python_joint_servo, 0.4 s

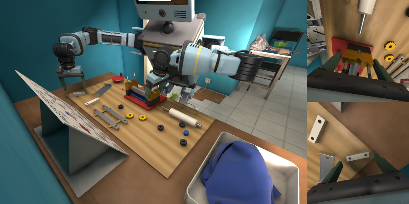R joints 139 52 -105 85 -82 86 -12, 588 -364 66, 0 0 -100, 69 -72 0, 95. L joints 133 37 -89 117 -78 78 -21, 441 78 96, -5 -25 -97, 98 -18 0, 92. Torso joints 265. Base. Camera 1002 401 470, -72 -42 -55, -51 86 2
right.servo_j([2.421, 0.910, -1.841, 1.480, -1.427, 1.497, -0.215])
right.gripper.move(0.095)
left.servo_j([2.315, 0.643, -1.560, 2.041, -1.354, 1.362, -0.358])
left.gripper.move(0.092)
torso.move(0.265)
base.move(0.000, 0.000, 0.000)

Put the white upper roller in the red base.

right.servo_j([2.421, 0.910, -1.841, 1.481, -1.427, 1.498, -0.214])
left.servo_j([2.369, 0.684, -1.508, 2.057, -1.313, 1.410, -0.372])
